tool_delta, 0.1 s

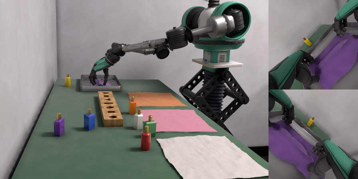R -202 335 1639, 1 100 -4, -95 -1 -32, 42, tips 15 18 124, 21 75 126, 4 75 125, -12 76 122, -27 77 109. L -184 332 1451, -2 100 3, 99 2 -10, 42, tips 15 -18 125, 21 -75 125, 4 -76 125, -12 -76 121, -28 -78 109. Base. Camera 370, 1 24 97, 100 -5 0

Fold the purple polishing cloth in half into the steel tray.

R500499498500500500499t500500500i500500500m500500500r500500499l500500500 L500501498500500500501t500500500i500499501m500500500r500500500l500500499
